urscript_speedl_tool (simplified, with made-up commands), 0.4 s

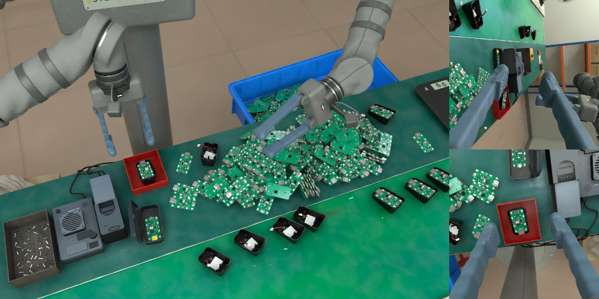R -186 774 561, 8 97 -22, -94 0 -35, 70. L 113 742 546, -77 27 -58, -41 -91 12, 43. Camera 940, 2 82 58, 100 -3 0

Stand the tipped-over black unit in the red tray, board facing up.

halt
